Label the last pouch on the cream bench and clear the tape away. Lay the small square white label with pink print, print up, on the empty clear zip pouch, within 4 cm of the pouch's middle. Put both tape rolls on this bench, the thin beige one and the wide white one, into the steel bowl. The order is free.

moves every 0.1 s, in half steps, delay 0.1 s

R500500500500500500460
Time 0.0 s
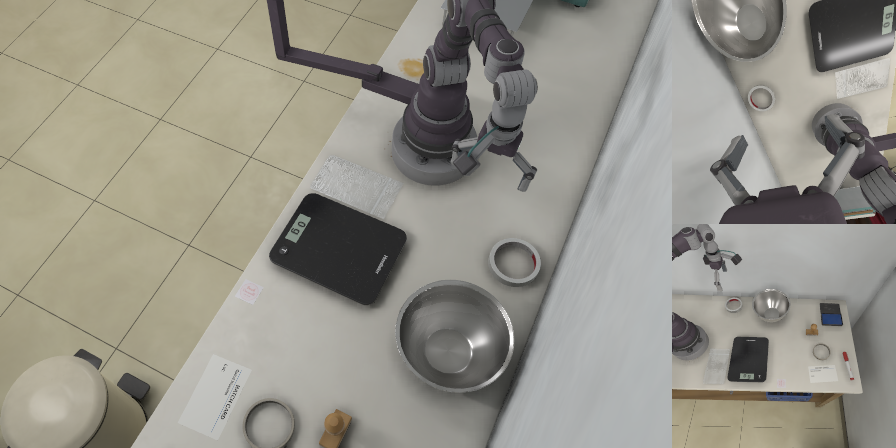C561 R549699378500600500411500546092e541659425

R508516501500490500460
R523542502500474500460
R537568502500456500460
R548588506500444500460
R553600506500438500460
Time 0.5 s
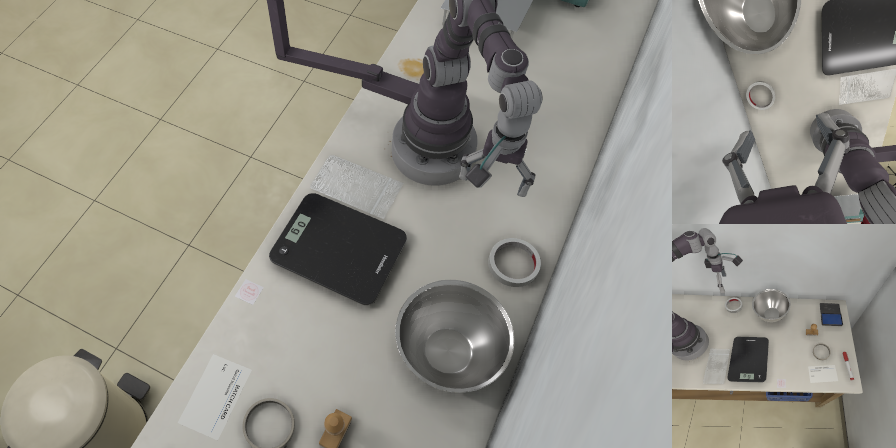C561 R553708378500600500404500528068e543659425

R556604507500434500462
R556606507500432500500
R556606507502432499500
R556606507502432499500
R556604507500434497500
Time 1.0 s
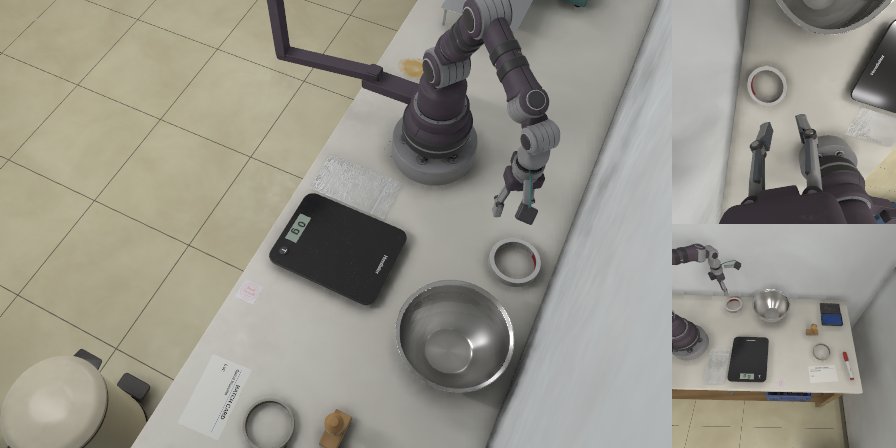C561 R565729379499600501402500482030e548662419

R556604507499432498500
R556604507499432498500
R553600506500436500500
R549590505500444500500e535550458
R535566504500458500500e522540467
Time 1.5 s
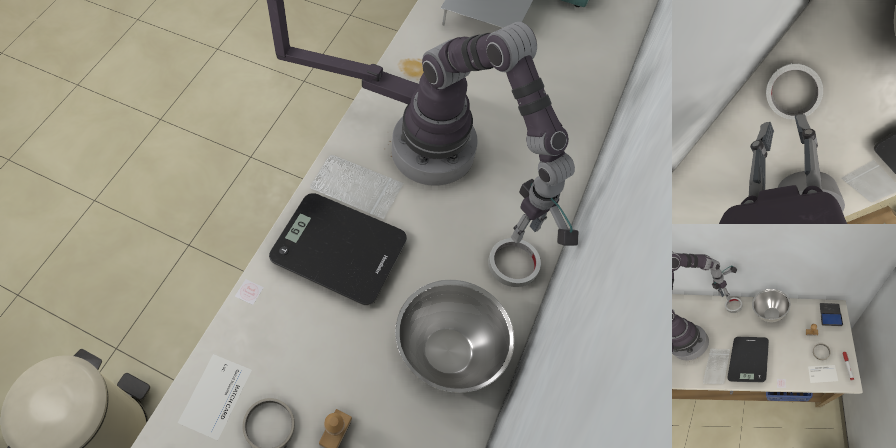C561 R576750381499600500419500441030e557671411

R521538503
hold
hold
hold
R500502500
R504518499
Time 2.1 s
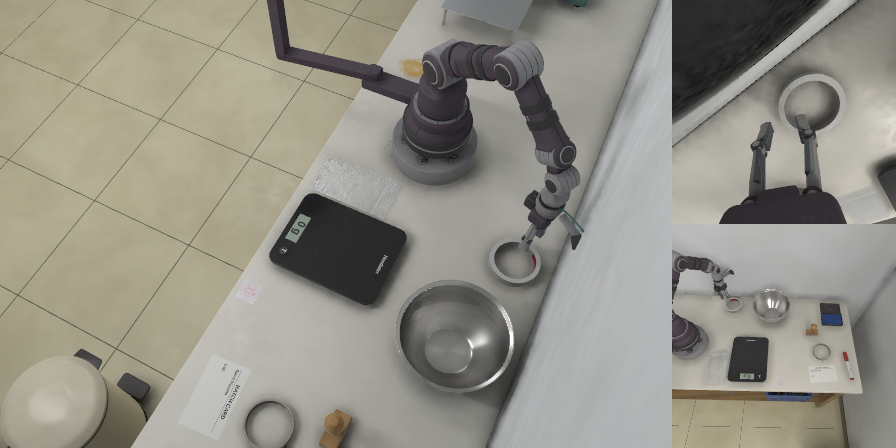C561 R578755381500600500426500433030e558674408

R508536501
R508548501
R506548500
R503534500
hold
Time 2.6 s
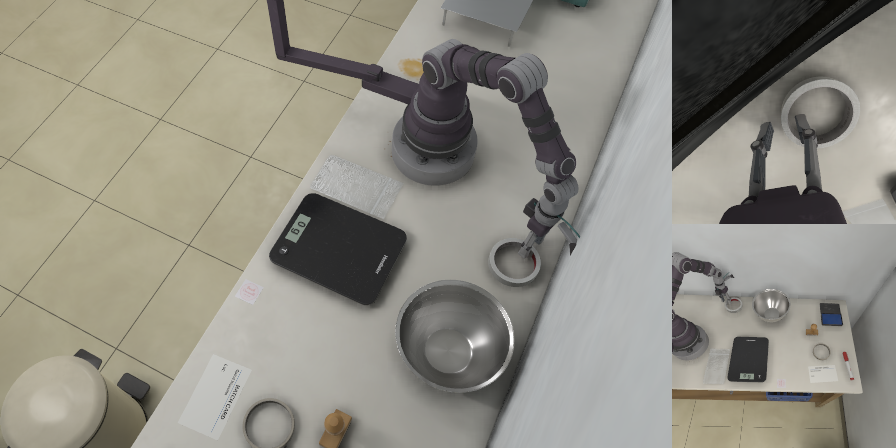C561 R580763381499600500426500433030e561679406

hold
hold
hold
R500500500500500500470
hold
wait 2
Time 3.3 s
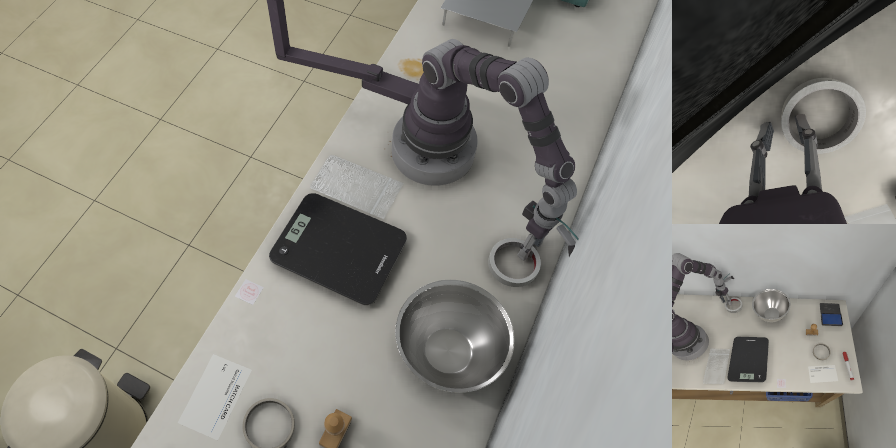C561 R580763381500600500426500433026e561679405

hold
hold
hold
hold
R500494500500502497500
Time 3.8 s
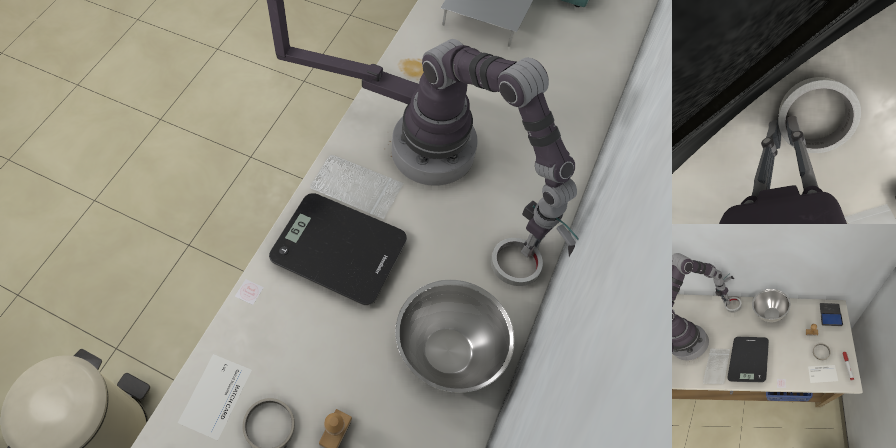C561 R580763381500600500426500433009e561679405

R500468500500510484500
R499440498499520469500
R493424492499530456500
R485426489499536448500
R483442486499538445500
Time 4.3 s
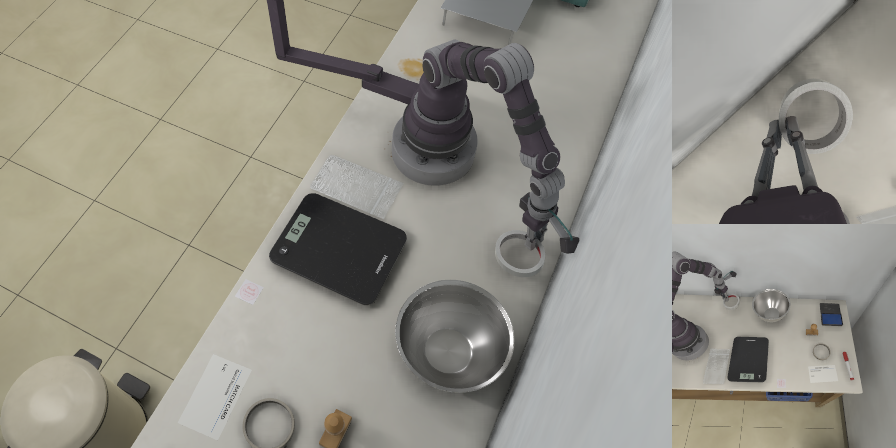C561 R579753380520598498419516443008e551671408

R481456485500540442500
R477466483498540440500
R476470481498542440500
R473472478498542440500
R473476478498542440500
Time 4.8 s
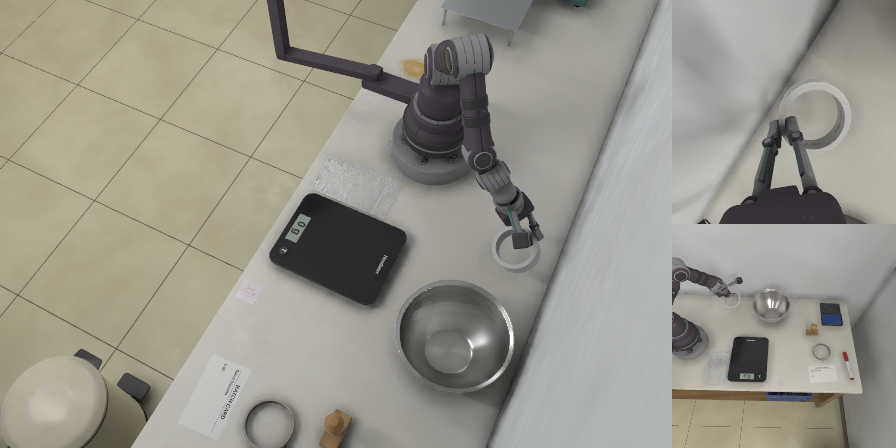C561 R574746377555582487420549466007e538669408

R470478478498542440500
R470480478498542440500
R470482478498542440500
R469486477498542440500
R469490477498542440500
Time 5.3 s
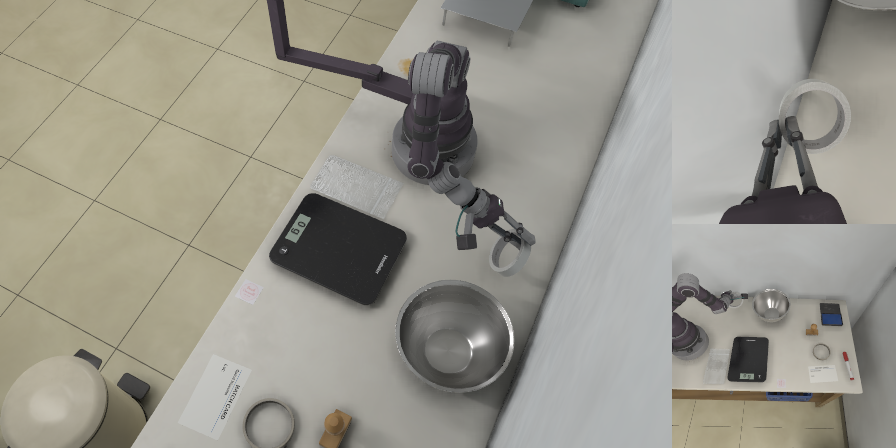C561 R568742372577554467440579487007e524676404

R469492477498542440500
R469496477498542440500
R470498478498542440500
R472500480498542440500e431608518
R474502483500540442500e434612531
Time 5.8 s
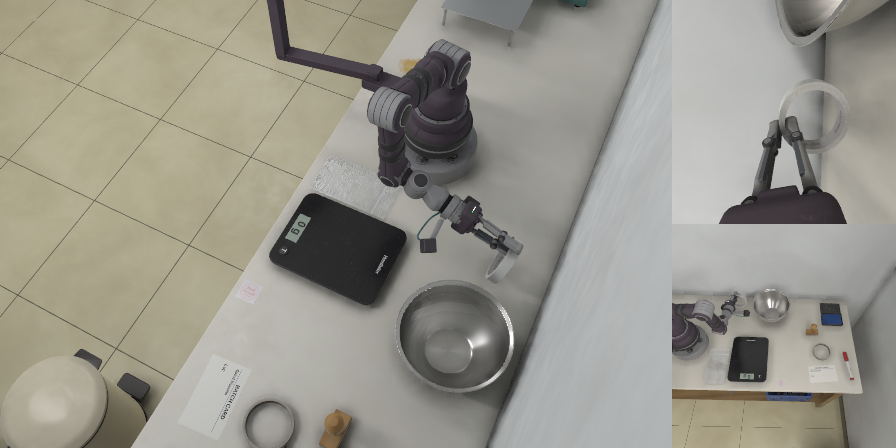C561 R562741368580520443475597498007e510694403

R476506484499534450500e445602540
R480510486498526462500e462584539
R485520489e475568532
R491528492e484552527
R495526497500502497500
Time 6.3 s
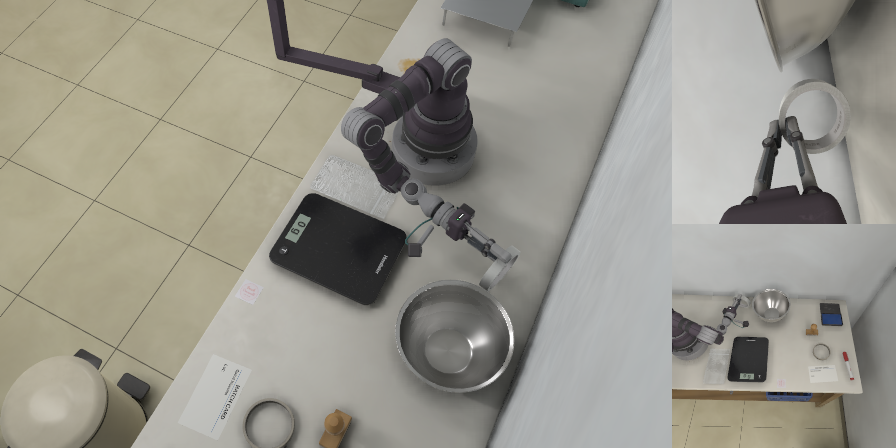C561 R559744366572500430500600500007e502711410

hold
hold
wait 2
R500500500500500500533
hold
hold
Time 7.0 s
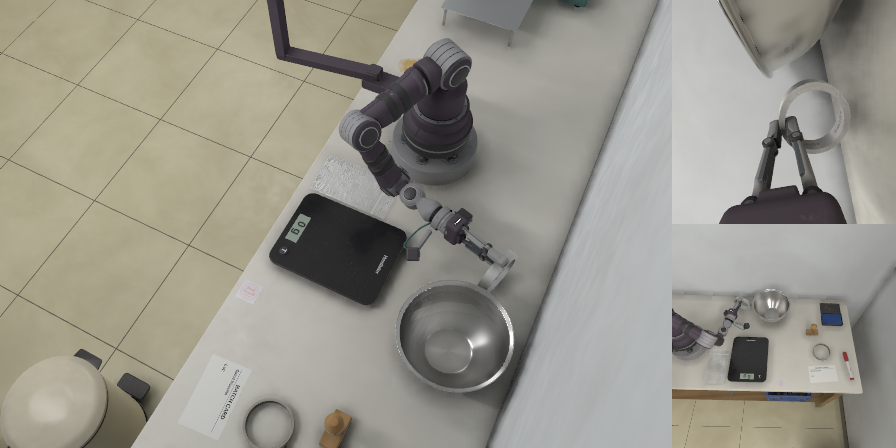C561 R558746365571500430500600500007e501713411

hold
hold
hold
hold
hold
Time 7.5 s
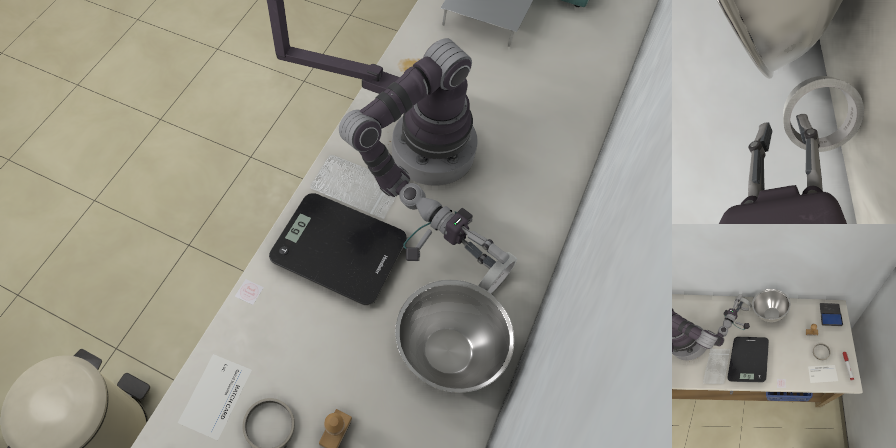C561 R558746365571500430500600500040e501713411

R497500503
R480498517
R464496534501500502500
R464490534515500514500
R474482525529500527500
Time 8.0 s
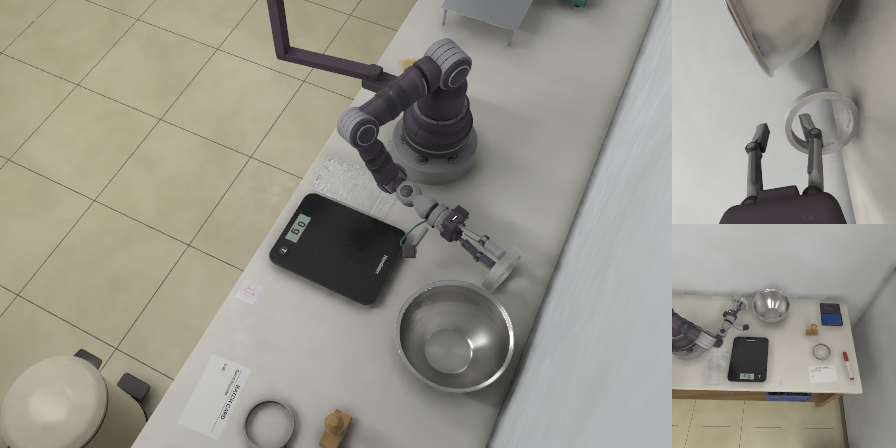C561 R555745368571501430499600501040e499710414

R486476515541500541500
R495472510548498549500
R498470507550498552500
R500470503550500552500
R502472499549500553500
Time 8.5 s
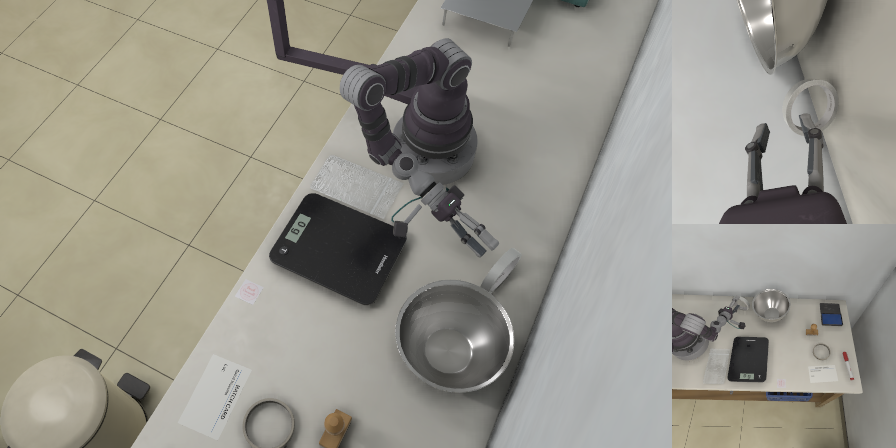C561 R553741371566541437471591529040e509678414

R503476495549500553500
R508480491550502554500
R511482485550502554500
R514486480550504554500
R517490474549504553500
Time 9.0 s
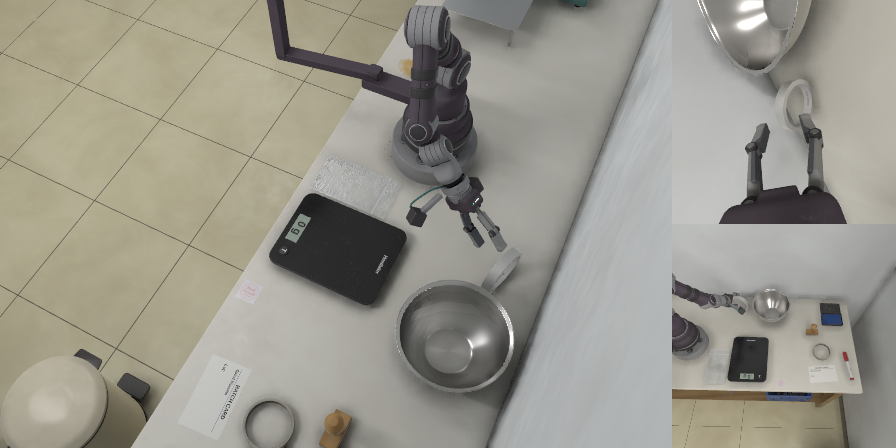C561 R554737370543581460442559556040e530662419

R522494473549504553500
R523496475549502553500
R523496477546502550500
R522496483543502543500
R518496490528502529500
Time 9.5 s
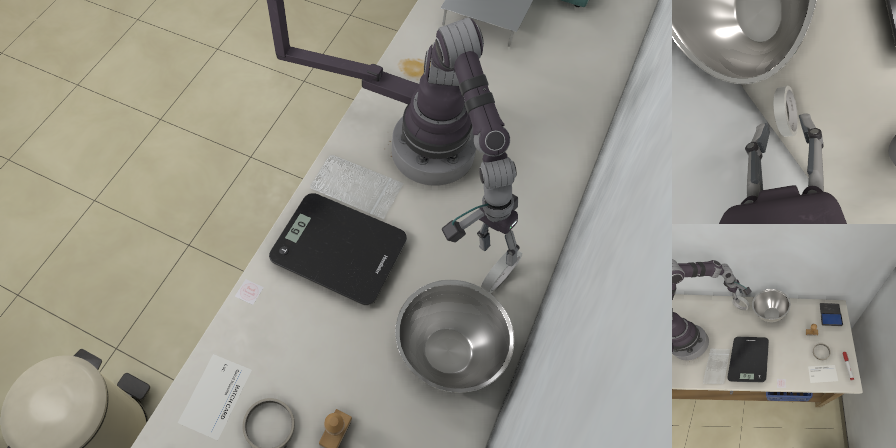C561 R558736365510599490429514569040e541669408

R512498495
R504500499505500506500
R502500499
hold
hold
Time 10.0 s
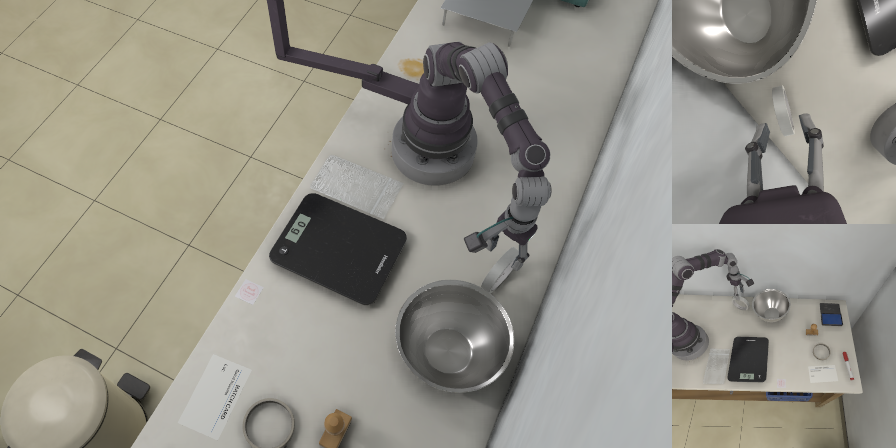C561 R560735364500600500429500570040e545672406

hold
R508516506
R515530514
R515544514
R511546509
R504534505
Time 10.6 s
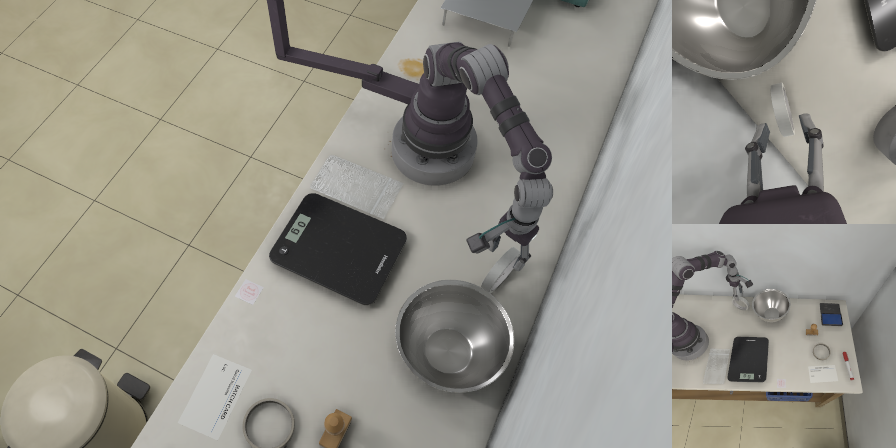C561 R562740365500600500429500570040e546673405

R501518502
hold
hold
hold
R500500500500500500460
hold
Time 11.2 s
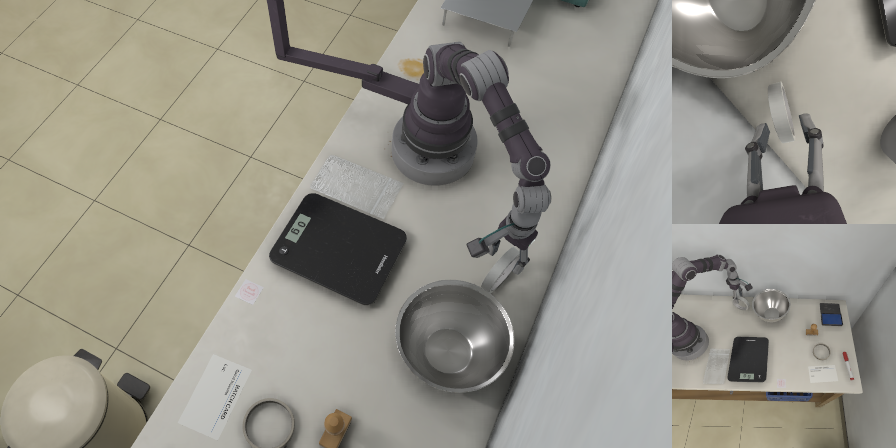C561 R562743366500600500429500570041e546673404

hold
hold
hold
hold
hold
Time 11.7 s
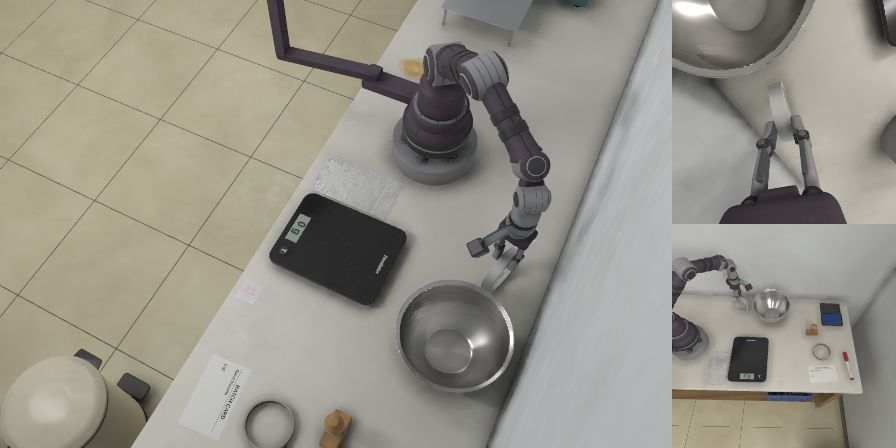C561 R562743366500600500429500570017e546673404

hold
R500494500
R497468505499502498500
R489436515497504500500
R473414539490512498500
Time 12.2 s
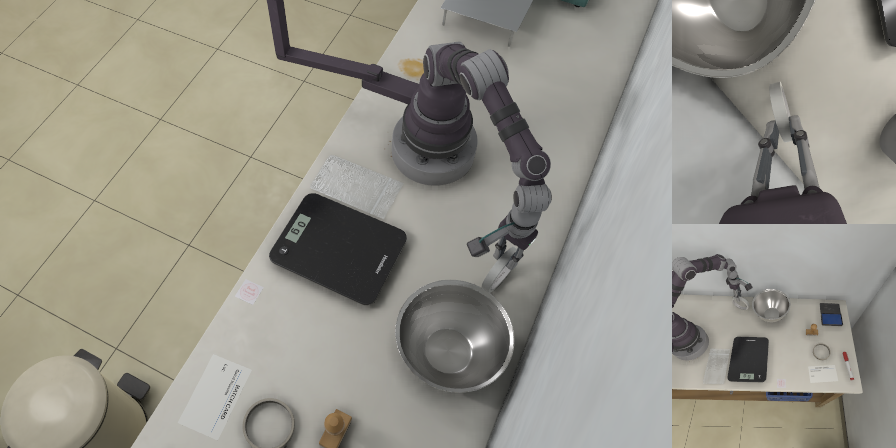C561 R562741366500600500429501570015e545671406

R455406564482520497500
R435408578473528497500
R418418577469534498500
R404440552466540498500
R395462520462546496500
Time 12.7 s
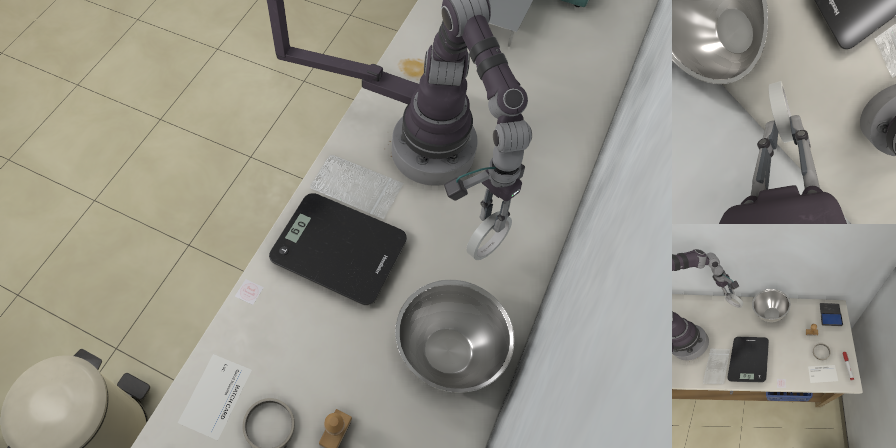C561 R551722378502599483441514579017e539657431

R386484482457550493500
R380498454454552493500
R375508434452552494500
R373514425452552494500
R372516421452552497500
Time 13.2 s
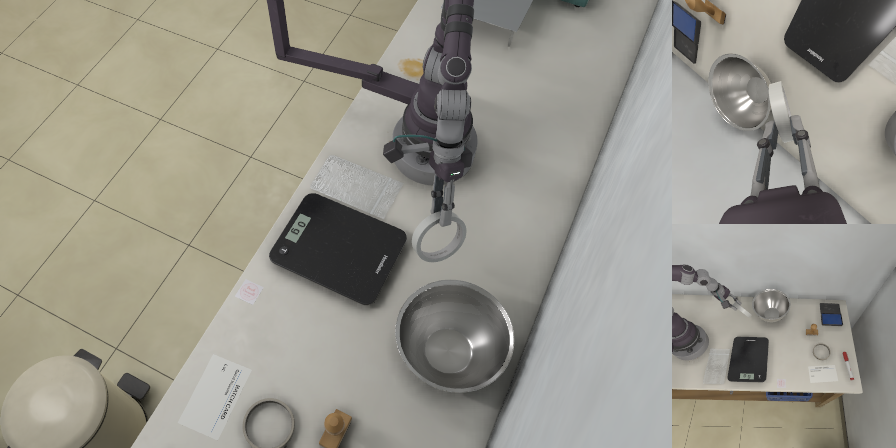C561 R528720372496590456471541586016e538657434

R372518421452550497500
R374520419452550497500
R375526418452550494500
R380534414455548494500
R387544410459544496500
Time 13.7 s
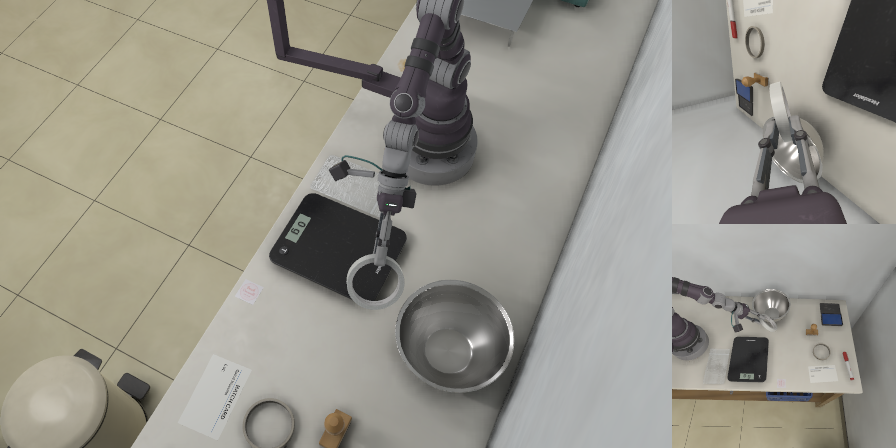C561 R503724356479572434501568573015e526663421

R396554408465536496500
R406564404470530497500
R413572401475526498500
R420576403477524498500
R433568415480520499500
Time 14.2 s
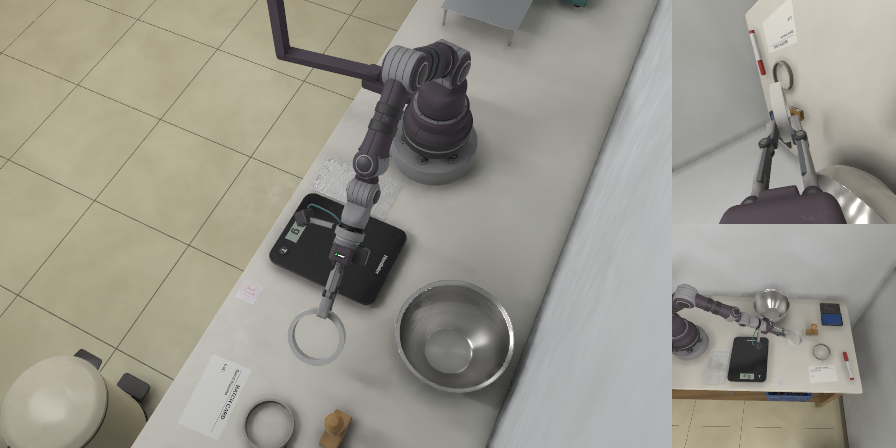C561 R483736337465557426518582554015e515682405

R447558430485518498500
R458546446487514498500
R473532466
hold
R496508493497502500500
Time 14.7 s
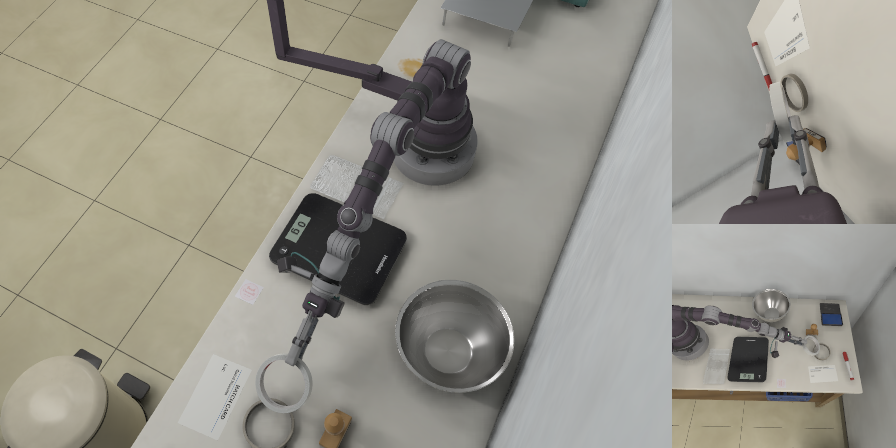C561 R473745325458551425525586544015e514704399

hold
hold
R500504500
R503518500498500501500
R503534500
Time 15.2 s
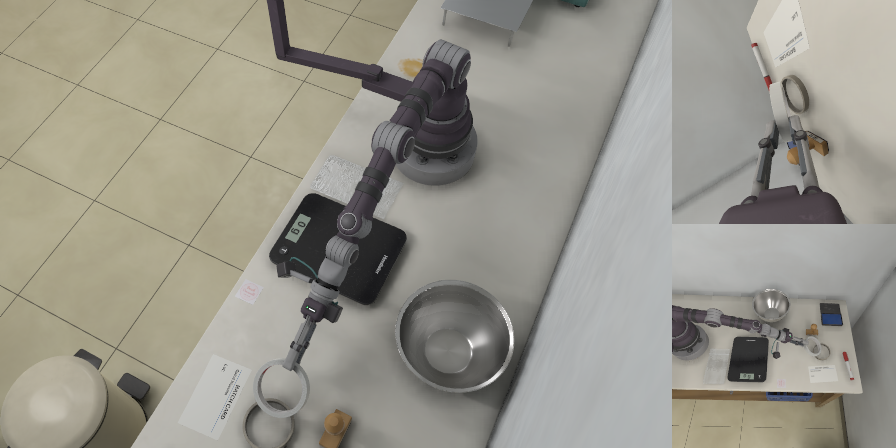C561 R473746324457550425525587543015e514705399

R504536502502500499500
R505526506509500495500
R508506512519500489500
R510490518531500484500
R513480524534500481500
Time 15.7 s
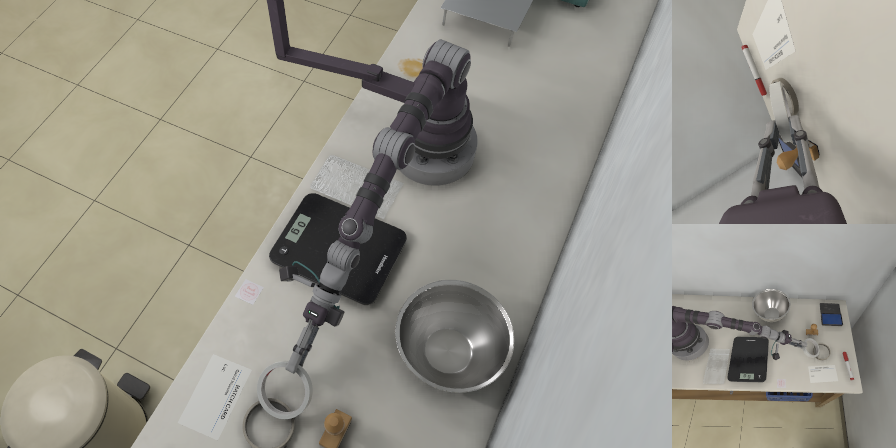C561 R474751325459555427528583548015e515707398

R514478528534500481500
R517480528530500482500
R518484530527500485500
R518488530519500489500
R518494530
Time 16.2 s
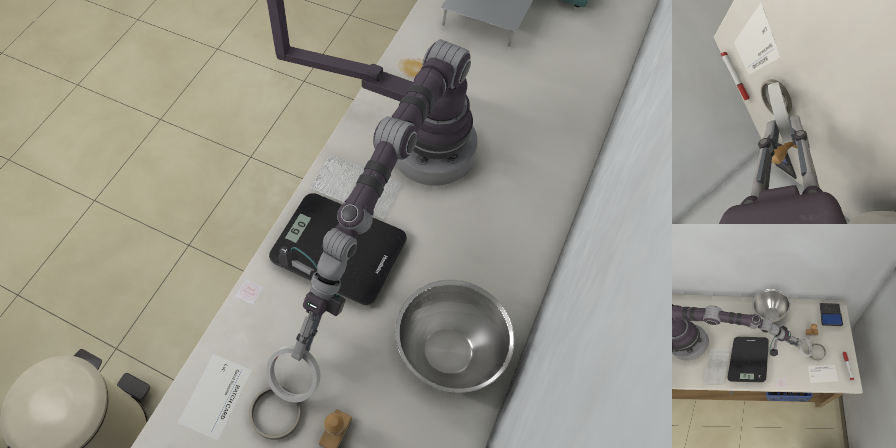C561 R477747330467574441537567564015e515699399

R513498524
hold
R504500507
hold
hold
